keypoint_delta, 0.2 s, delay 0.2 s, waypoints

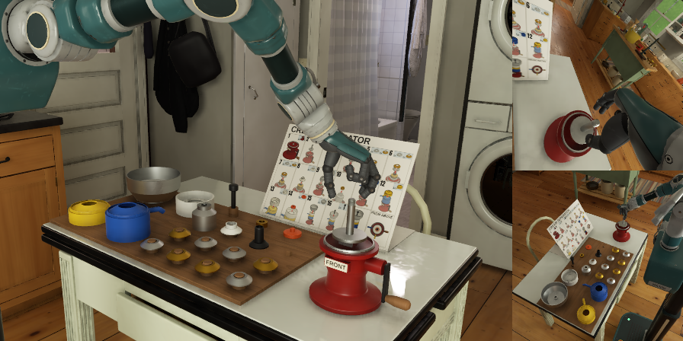R 194 322 997, 4 100 3, 100 -4 9, 50, tips 14 14 124, 24 79 125, 6 79 125, -10 41 63, -22 40 57. Camera 1329, 0 27 96, 100 -2 0

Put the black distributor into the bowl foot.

R450510566494500500503500500t500498500i500501500m500502500r500500502l500500502
